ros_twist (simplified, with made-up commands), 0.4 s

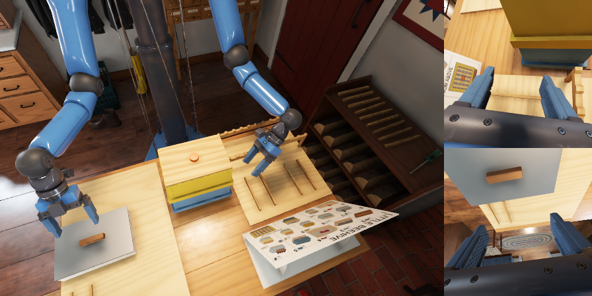R 634 -394 220, 49 1 -87, -3 100 0, 94. L 606 198 177, 24 -67 -70, -94 3 -34, 70. Base. Camera 945 -75 921, -51 22 -83, 35 94 4

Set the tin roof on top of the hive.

right_twist: {linear: {x: 0.008, y: -0.043, z: -0.213}, angular: {x: 0.01, y: -0.03, z: -0.04}}
right_gripper: {position: 0.094}
left_twist: {linear: {x: 0.000, y: 0.000, z: 0.000}, angular: {x: 0.00, y: 0.00, z: 0.00}}
left_gripper: {position: 0.070}
cmd_vel: {linear: {x: 0.000, y: 0.000}, angular: {z: 0.000}}
